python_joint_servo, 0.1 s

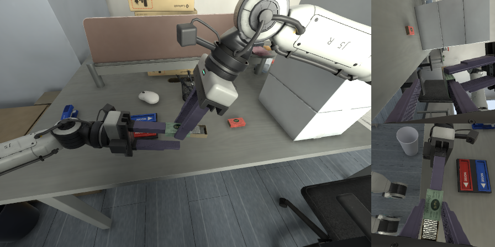R joints 95 34 -76 109 -74 78 -13, 400 -3 162, -1 45 -89, 100 0 0, 35. L joints 59 57 -77 112 -26 36 1, 401 7 123, 0 -99 -14, 0 -14 99, 56. Torso joints 214. Base. Head -3 46. Camera 151 -4 434, 70 -4 -72, -5 -100 0
right.servo_j([1.653, 0.589, -1.323, 1.903, -1.298, 1.370, -0.225])
right.gripper.move(0.035)
left.servo_j([1.025, 1.002, -1.336, 1.959, -0.447, 0.623, 0.015])
left.gripper.move(0.056)
torso.move(0.214)
base.move(0.000, 0.000, 0.000)
head.move(-0.050, 0.798)

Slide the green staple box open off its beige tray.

right.servo_j([1.653, 0.586, -1.323, 1.903, -1.298, 1.366, -0.224])
right.gripper.move(0.033)
left.servo_j([1.021, 1.025, -1.326, 1.961, -0.440, 0.644, 0.010])
